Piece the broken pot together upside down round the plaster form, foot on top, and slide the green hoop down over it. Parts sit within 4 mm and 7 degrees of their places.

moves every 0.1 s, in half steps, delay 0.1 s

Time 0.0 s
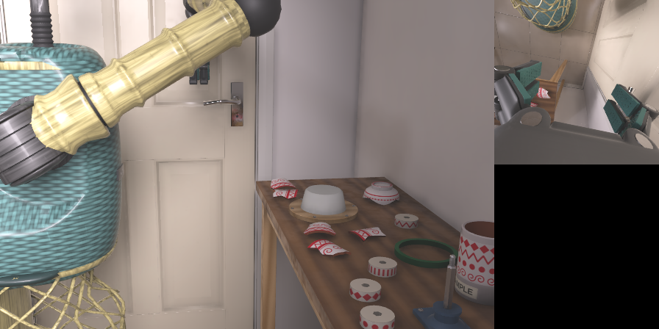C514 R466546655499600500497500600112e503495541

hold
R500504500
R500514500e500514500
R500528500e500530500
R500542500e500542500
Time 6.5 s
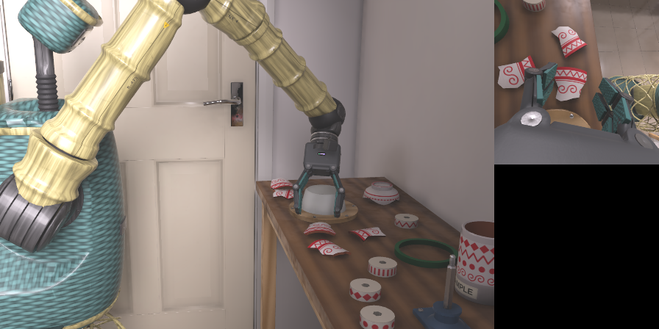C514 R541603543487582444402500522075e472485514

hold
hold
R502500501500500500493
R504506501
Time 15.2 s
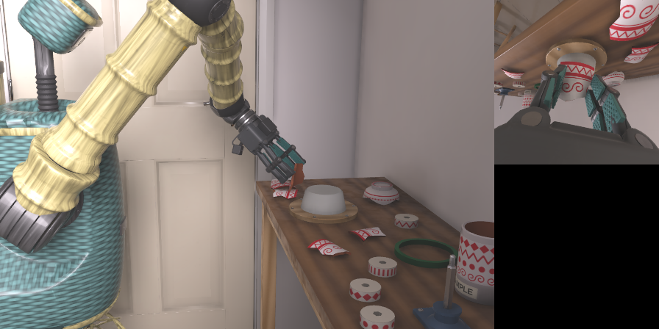C514 R527592582569568477547481586045e481490492

R497506503493492502500
R499504502496496500500
hold
hold
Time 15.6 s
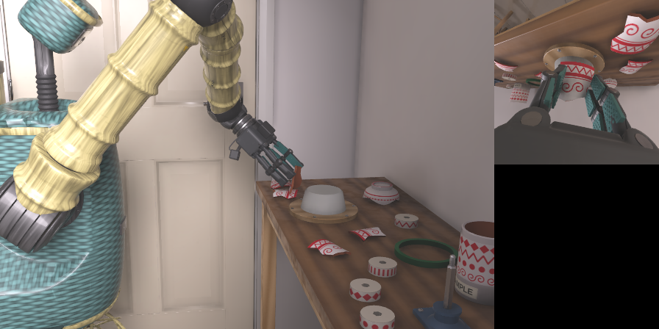C514 R527593583570567478542486590045e481490493

hold
R505506498500498500500
R510516495499498502500
R517524494499498502500
R522528493499498502500
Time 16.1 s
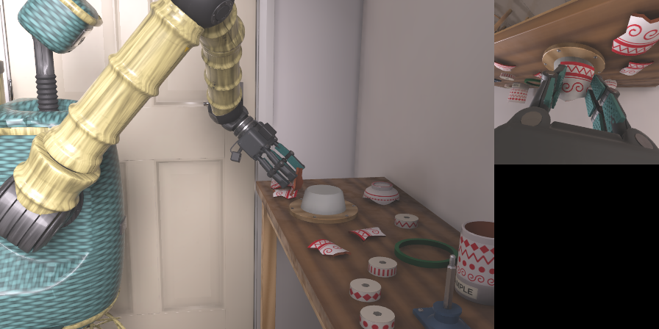C514 R529595582570568478541487590045e483492493

R520524493499498502500
R516516493
R508510497
R504508500
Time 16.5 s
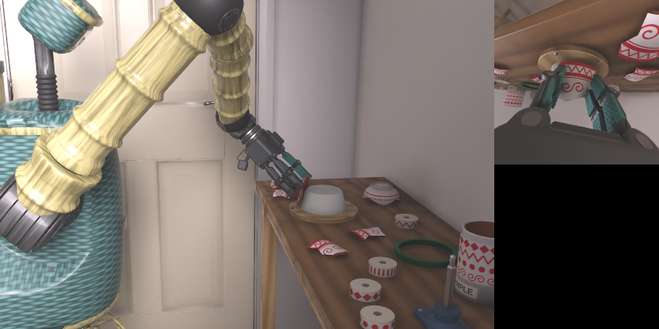C514 R533600580570569479540488591045e485494492

R503508499
R503506499500500500514
hold
hold
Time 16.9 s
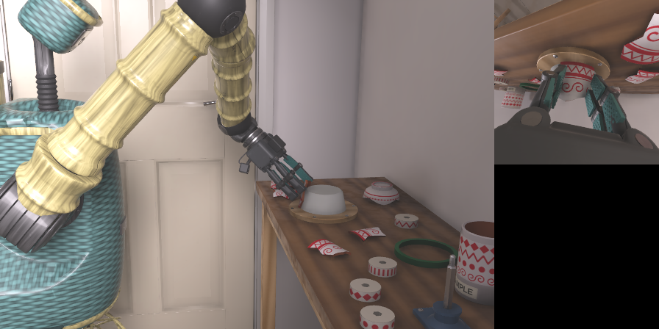C514 R534601580570569478540488591052e486495492

hold
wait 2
R495496502
R492494505502504501500
R488490510509512499500
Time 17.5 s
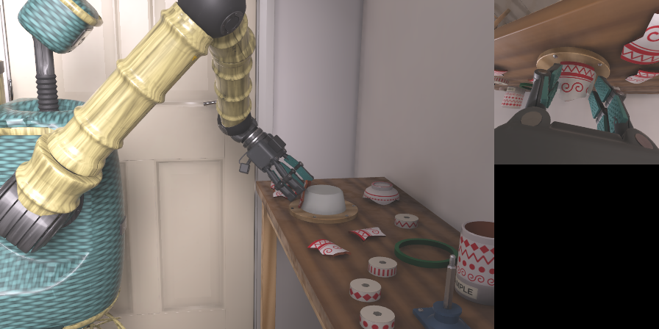C514 R533601580569569478540487591060e485495493

R487486517518522498503
R489484524529536496500
R492488527536548495504
R493492529541556494500
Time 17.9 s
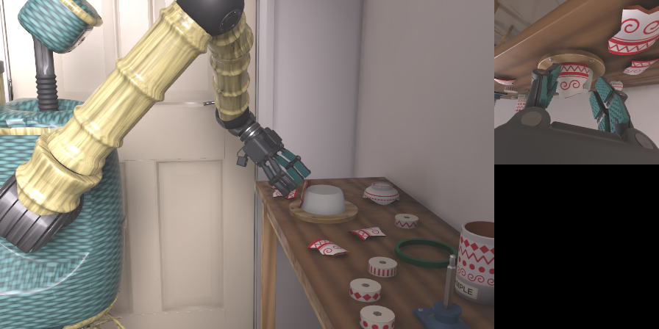C514 R530598584566571476558472577065e485494496

R495494530543562493504
R497498531544566491500
R499500532543566489503
R497500531539566487500
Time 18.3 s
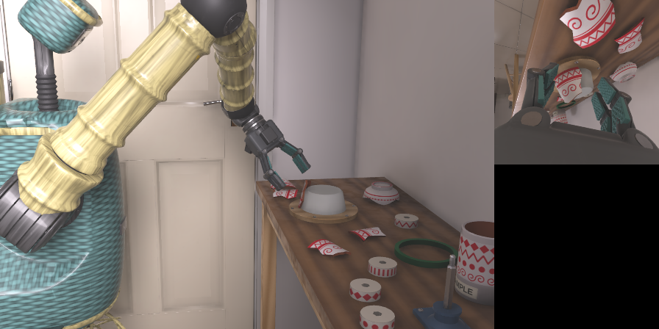C514 R529598591557576470581450530073e486496504

R497500531539568487503
R497500531537570487500
R497500529534570485503
R497500531532570483500
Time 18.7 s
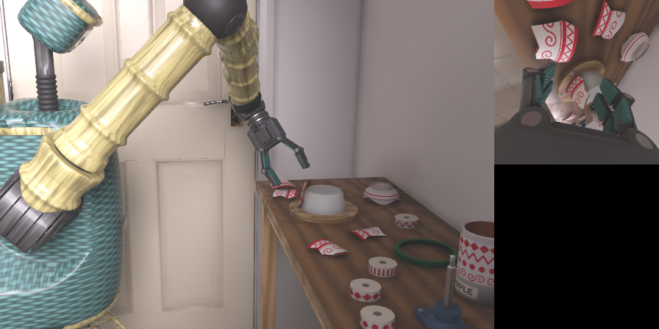C514 R529597598548580465576442472079e486496513

R497502531531570482503
R497502531529572481500
R497502531527572480503
R497502531523572479500
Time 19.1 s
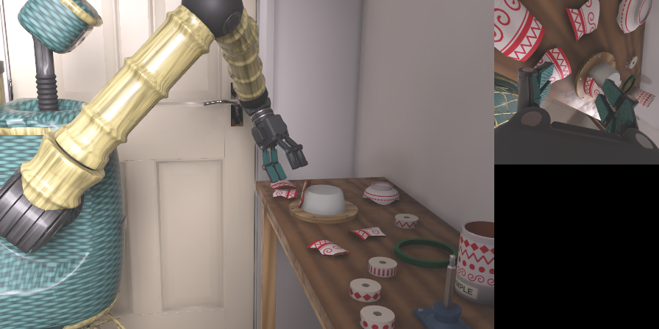C514 R528598604539583460540445426086e483496524

R497504531521572478500
R494504532519572477500
R495502530518574475504
R497504531516574474500e489512550
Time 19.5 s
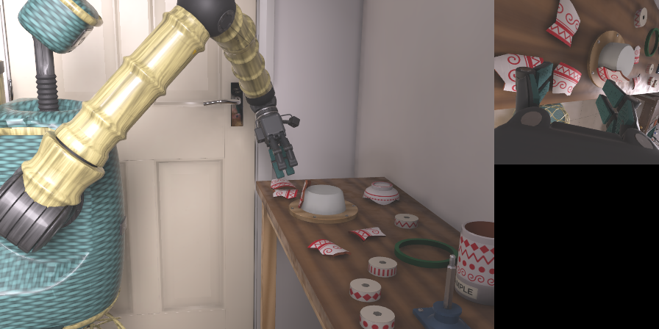C514 R527599611529584454485456411089e479496536

R497504531513572473500e517530534
R497506529511572472500e533542526
R497508529509572471500e531542525
R497508531507572471500e532546527
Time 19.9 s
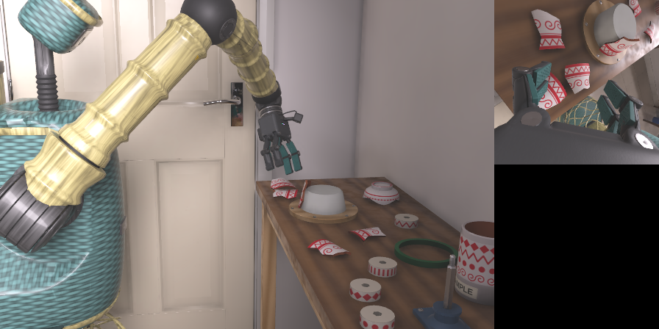C514 R526600618518584449433473431091e483504543

R497508531505570470500e534548524
R498512527503564471500e535550520
R498512523501554475500e530546516
R498510516500538483500e522534510
